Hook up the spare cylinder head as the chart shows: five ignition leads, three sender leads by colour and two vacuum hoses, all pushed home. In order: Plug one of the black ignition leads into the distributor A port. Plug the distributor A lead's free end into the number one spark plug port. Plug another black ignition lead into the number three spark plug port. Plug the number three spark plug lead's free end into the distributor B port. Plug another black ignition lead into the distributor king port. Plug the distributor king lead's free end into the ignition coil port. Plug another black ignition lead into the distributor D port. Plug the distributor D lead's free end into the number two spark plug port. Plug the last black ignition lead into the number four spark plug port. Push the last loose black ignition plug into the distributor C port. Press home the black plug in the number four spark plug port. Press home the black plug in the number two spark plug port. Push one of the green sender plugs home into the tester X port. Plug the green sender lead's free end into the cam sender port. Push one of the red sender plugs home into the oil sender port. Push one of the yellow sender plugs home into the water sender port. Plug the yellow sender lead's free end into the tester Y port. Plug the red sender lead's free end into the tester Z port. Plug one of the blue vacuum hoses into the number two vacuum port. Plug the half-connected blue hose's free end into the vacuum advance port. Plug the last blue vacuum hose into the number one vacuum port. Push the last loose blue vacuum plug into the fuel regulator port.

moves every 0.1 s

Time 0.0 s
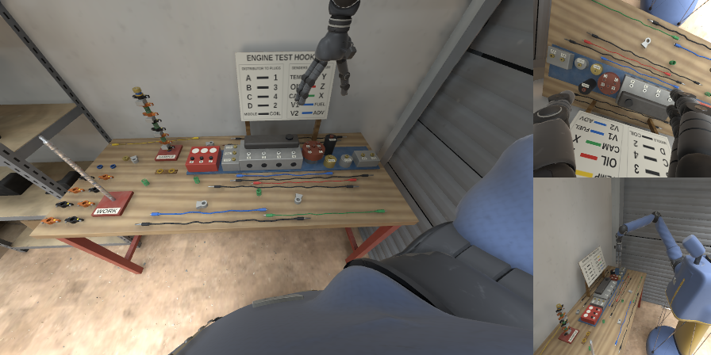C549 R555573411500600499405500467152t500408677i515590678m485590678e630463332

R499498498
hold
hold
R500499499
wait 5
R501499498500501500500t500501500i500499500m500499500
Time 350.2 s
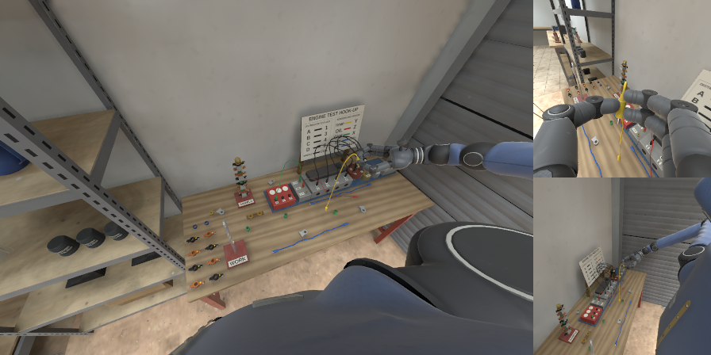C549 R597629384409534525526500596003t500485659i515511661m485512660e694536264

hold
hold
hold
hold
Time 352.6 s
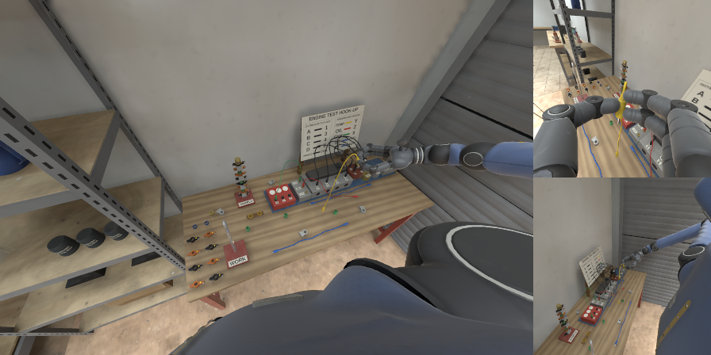C549 R597629384409534525526500596003t500485659i515511661m485512660e694536264

hold
hold
R499500498500501499500
R500512496500506499500
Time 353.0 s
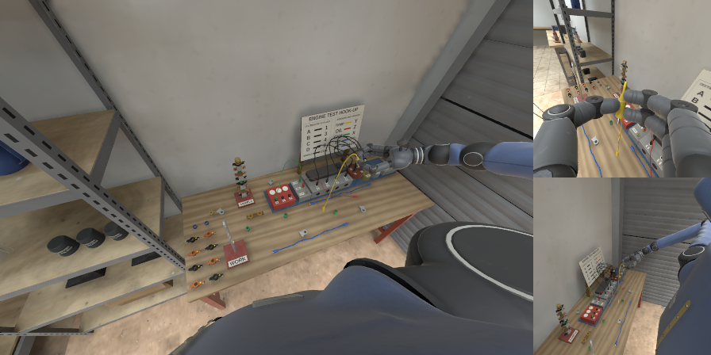C549 R597629384410535525527500596003t500485659i515511661m485512660e694535264

R500526492500512499500
R501539489499517498500
R502548487498521497500
R504554489499524498500
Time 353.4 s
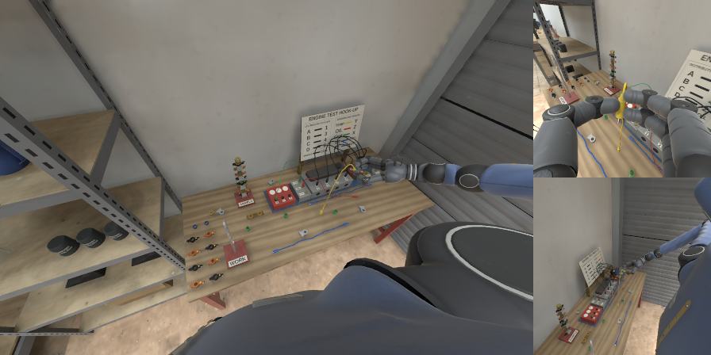C549 R598645381418538543547501588003t500485659i515511661m485512660e694536262

R505555493500525498500
R508554501502526499500
R512550510504525501500
R516543519506523502500
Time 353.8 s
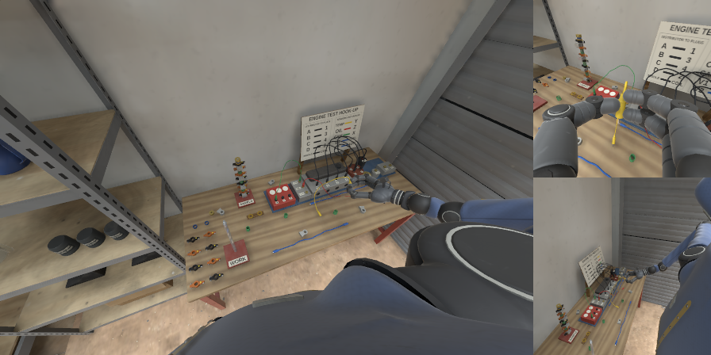C549 R602667383438537569574499567003t500485659i515511661m485512660e694545273

R518536526507520503500
R519530531508518503500
R520526534510517504500
R520522535511517504500
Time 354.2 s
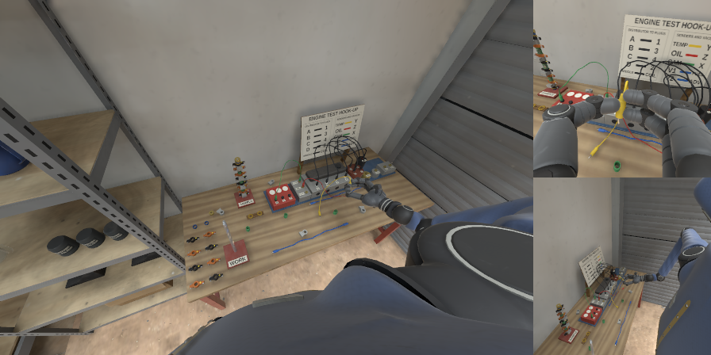C549 R610680394454528584587497549003t500485659i515511661m485512660e688560297

R519520536511516504500
R518519535510515504500e466546560
R513515527508513504500
R508509519507510503500
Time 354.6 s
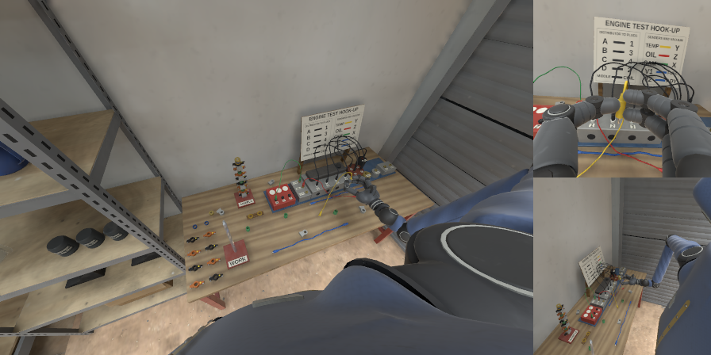C549 R619689409472512595596498529003t500485659i515511661m485512660e677576319

R506507513505508502500
R506507513505508501500
R506508514505508501500e486527511
R505508515504507502500e491527502
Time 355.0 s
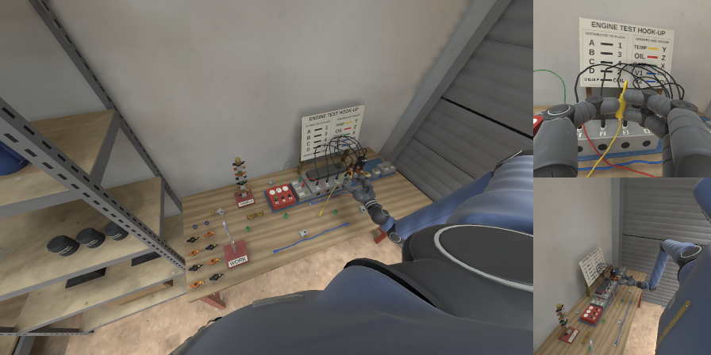C549 R622693416481505598598499519003t500485659i515511661m485512660e671586325

R500508510503507502500e494529495
R488507504502508501500e495528493
R480506499501509500500e495529491
R478505497501509499500e495529490
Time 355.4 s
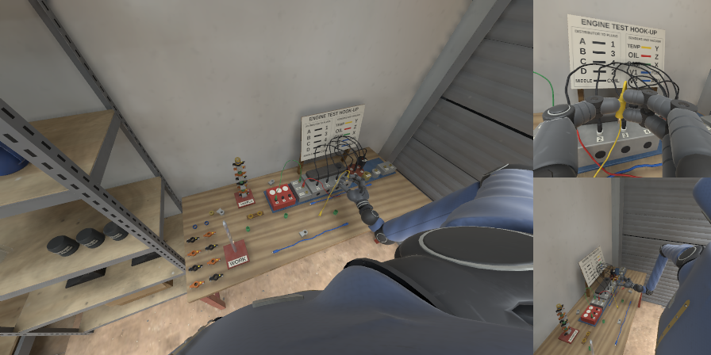C549 R619696419491502600600500509003t500485659i515511661m485512660e669596322

R477506497501508500500e494532488
R478506498501508500500e494533486
R477506498500508500500e493535484
R476506497500508500500e491538481
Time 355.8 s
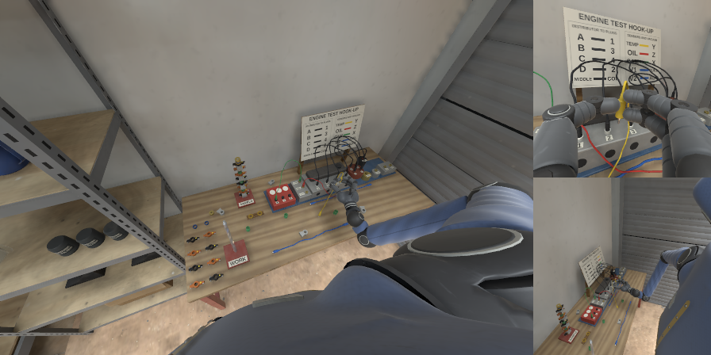C549 R612699419502501600600500498003t500485659i515511661m485512660e667610317

R475505496501508500500e489540479
R476505496501508500500e486542478
R476505497501508500500e484544476
R475506497501508500500e480547474
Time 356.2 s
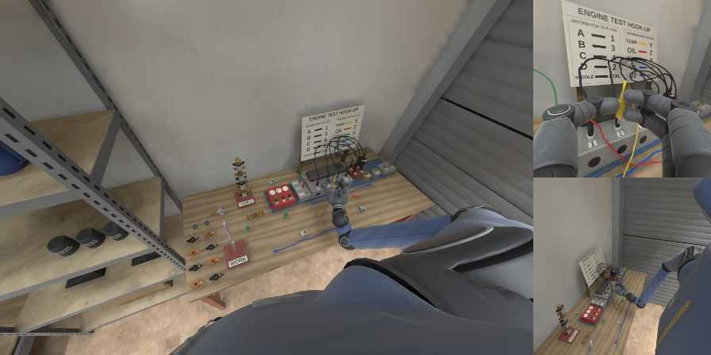C549 R601702418515501599599500485003t500485659i515511661m485512660e661627307

R472507497501509500500e474553471
R469507496501510500500e466558468
R468507496500511500500e459559466
R469507496501510500500e452557467
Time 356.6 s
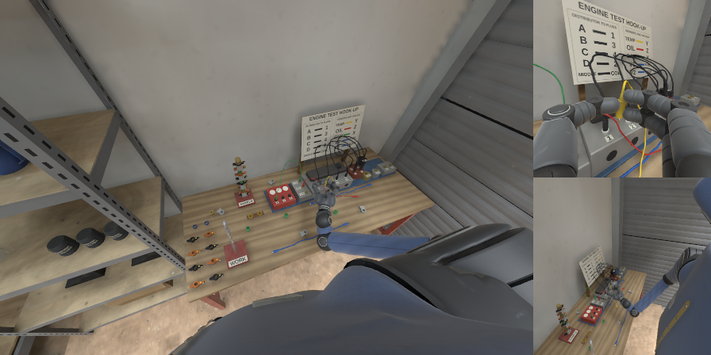C549 R589706417528501596596500472003t500485659i515511661m485512660e648650294

R469508496501510500500e447554469
R469509496501510500500e442552471
R469508497501510500500e438548473
R470508497501510500500e435543476
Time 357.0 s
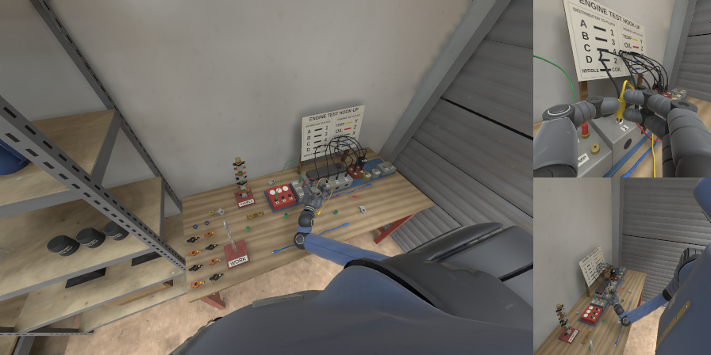C549 R578710416542501591591500458003t500485659i515511661m485512660e624672282

R470509499501510500500e431537481
R471514502500510499500e428532487
R473517504500511498500e425527493
R484518510499508498500e437520495
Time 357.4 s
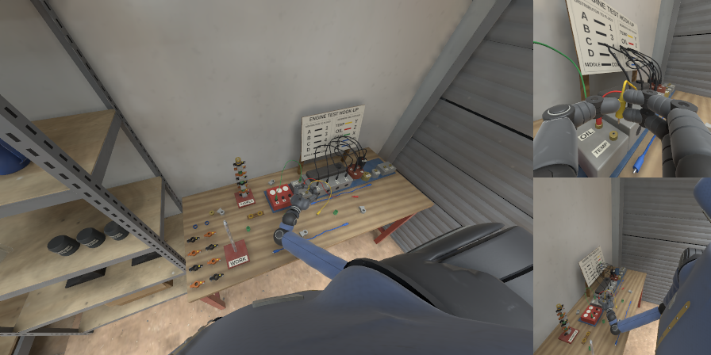C549 R567716417555500583583499445003t500485659i515511661m485512660e595686276

R500518518499504498500e458512494
R512515519499501498500e477506495
R511510513499500499500e488502497
R506504507499499499500e496500499
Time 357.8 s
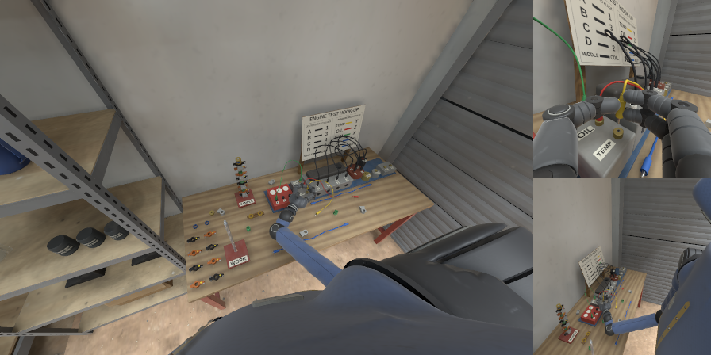C549 R569722423559499581581496441003t500485659i515511661m485512660e582690274

hold
hold
hold
hold
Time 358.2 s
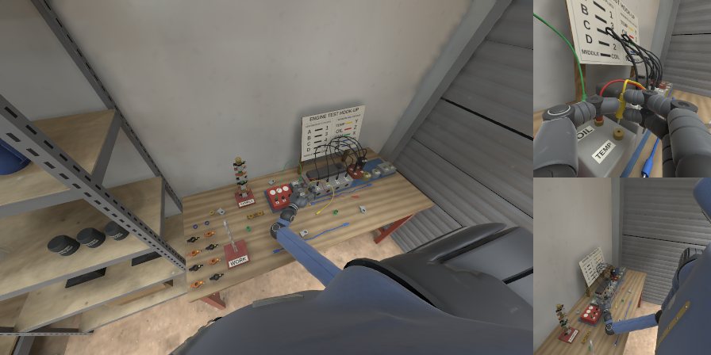C549 R570724425558500581581495442003t500485659i515511661m485512660e581690273

hold
hold
R499497499
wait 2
R500499499
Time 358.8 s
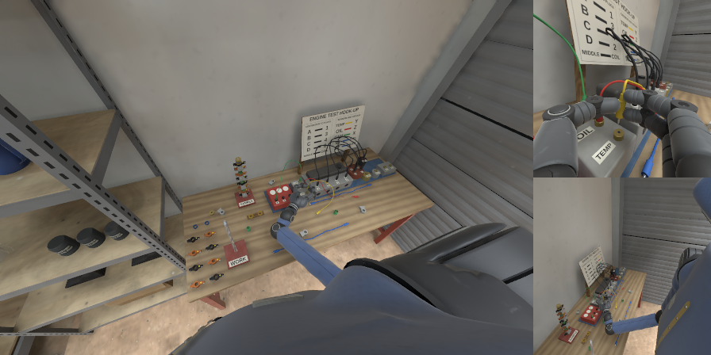C549 R570723425558500581581495442003t500485659i515511661m485512660e581690273

R501506499502500497500e489503498
R501512498503500495500e479505495
R499510497e480504494
R500504499501500499500e487502495
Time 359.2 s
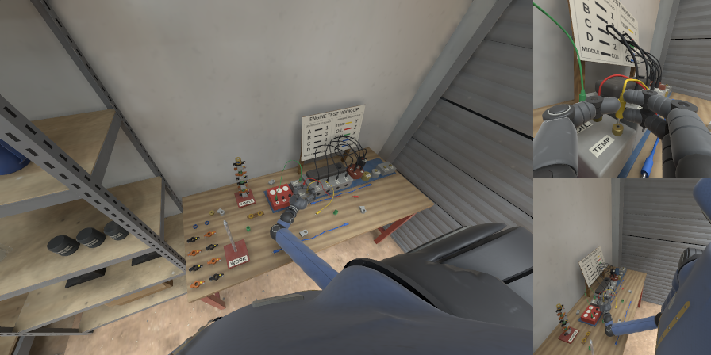C549 R570727425558495581581493442003t500485659i515511661m485512660e575691271

R502502500e490502496
R501504500e490502497
R500503500e490502497
R499502499e491502496
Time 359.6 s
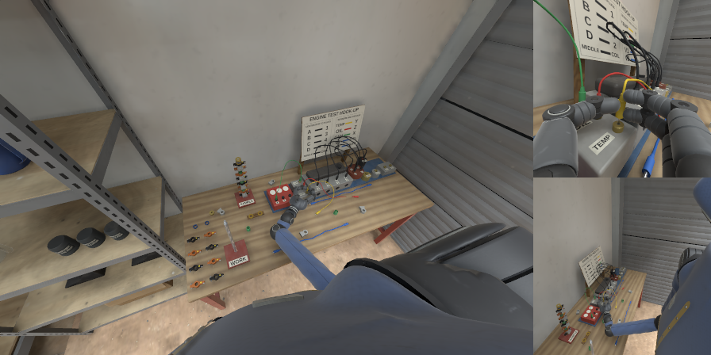C549 R571728425558495581581493442003t500485659i515511661m485512660e571692270

Re494501498
hold
hold
hold
